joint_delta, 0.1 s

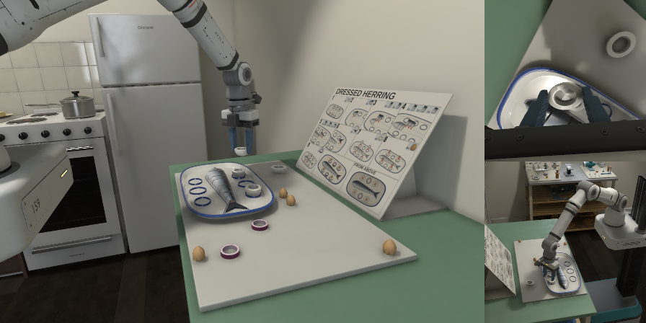R joints -33 57 77 0 45 -4, 605 361 97, 1 1 -100, 60 -80 0, 48. Torso joints 590. Camera 350 -506 327, 27 92 -29, 95 -29 -4

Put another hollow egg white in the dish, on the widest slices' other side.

R478440638500427672498
